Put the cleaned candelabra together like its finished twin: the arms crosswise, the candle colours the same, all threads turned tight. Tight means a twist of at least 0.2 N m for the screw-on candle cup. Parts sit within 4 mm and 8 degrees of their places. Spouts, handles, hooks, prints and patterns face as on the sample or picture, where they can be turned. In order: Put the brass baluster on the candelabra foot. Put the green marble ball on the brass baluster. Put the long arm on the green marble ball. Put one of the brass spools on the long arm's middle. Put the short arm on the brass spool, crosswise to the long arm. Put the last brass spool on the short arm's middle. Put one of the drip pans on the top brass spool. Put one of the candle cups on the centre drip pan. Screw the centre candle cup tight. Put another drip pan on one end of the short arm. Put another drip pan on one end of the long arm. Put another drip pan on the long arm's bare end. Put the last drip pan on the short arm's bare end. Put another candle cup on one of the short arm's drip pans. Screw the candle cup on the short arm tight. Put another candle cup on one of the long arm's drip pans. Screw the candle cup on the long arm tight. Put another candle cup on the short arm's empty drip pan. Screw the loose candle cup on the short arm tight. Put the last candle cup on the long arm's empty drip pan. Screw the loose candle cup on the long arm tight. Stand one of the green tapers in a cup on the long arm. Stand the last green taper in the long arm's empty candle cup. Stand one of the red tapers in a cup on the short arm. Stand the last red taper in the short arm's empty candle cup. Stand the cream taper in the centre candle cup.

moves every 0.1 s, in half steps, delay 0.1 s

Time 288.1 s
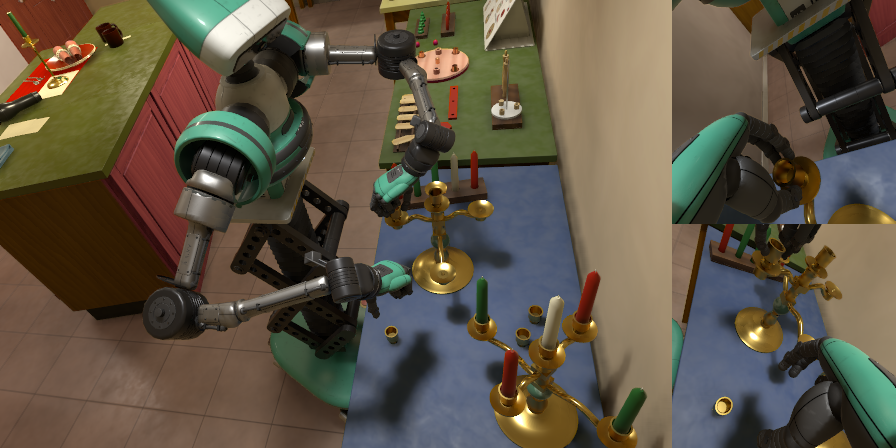C544 R485705394499600501566500575069t515504625i524589626m506589625r490540566l479539559e389666373 L493693449499600503599501511028t515475624i524432625m506432625r490457556l478458551e510638528

L500500502500394498500t501502500i500498500e504486599
L500498502500390498500m500498500
L500498502499394496500i500499500m500498500r500501502l500501501
L500498500499398496500t500501500r500502506l500502505e495450560
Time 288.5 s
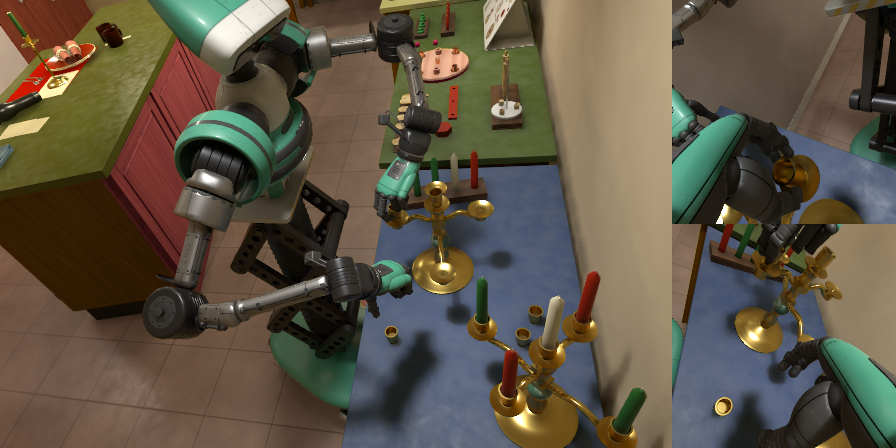C544 R485705394499600501566500575069t515504625i524589626m506589625r490540566l479539559e389665373 L493694449498600504568498573032t515477624i524429625m506430625r490457556l478458551e511635544

L500498498499406496500t500501500r500502505l500501504
L498498498498414498500r500502504l501501506
L498498500500416498500t500501500r500502504e496474513
L498500500500414498500l501501504
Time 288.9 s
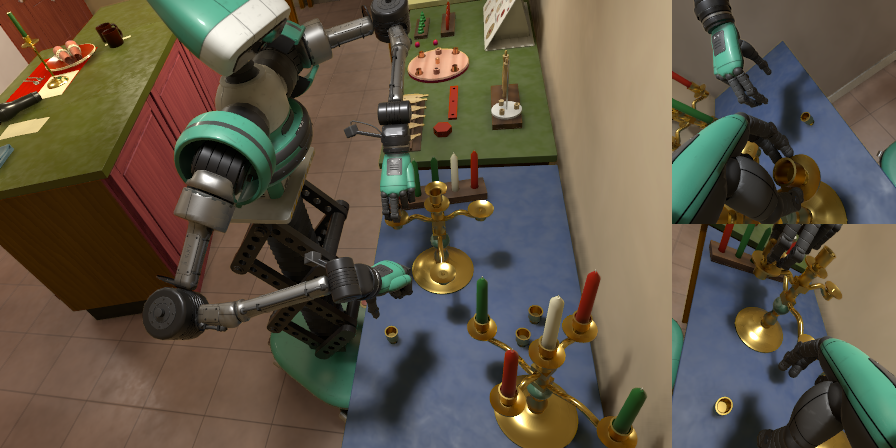C544 R484705394499600501566500575069t515504625i524589625m506589625r490540566l479539559e389666373 L493694449499600503512497599034t515478624i524428625m506428625r490460561l478460556e510625553

L500498500500410498500r500500502l500500502
L500502500500404498500m500499501r500500502
L502498498499396496500i500499501r500499501e509516439
L502498498501390496500r500499501
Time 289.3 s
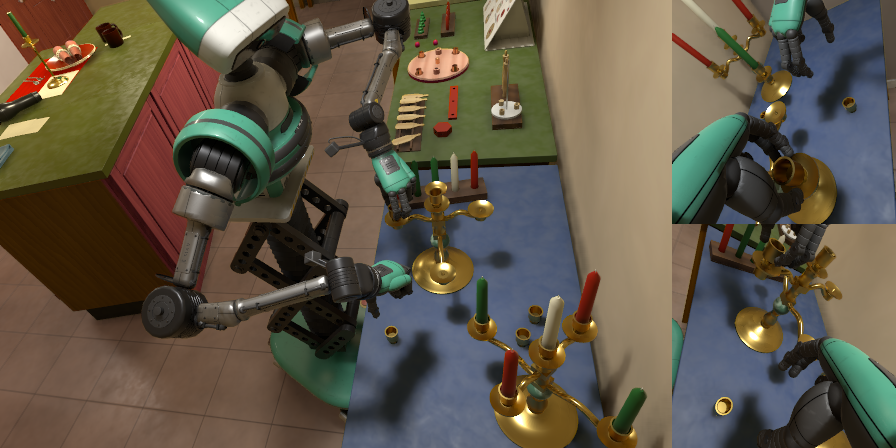C544 R484705394499600501566500575069t515504625i524589625m506589625r490540566l479539559e389665373 L493694449498600502451497587035t515478624i524428625m506428625r490461565l478461559e510626551

L502498498501390496500r500499501
L502498498501390496500e497522393
L500500500501390496500
L498500502504418497500
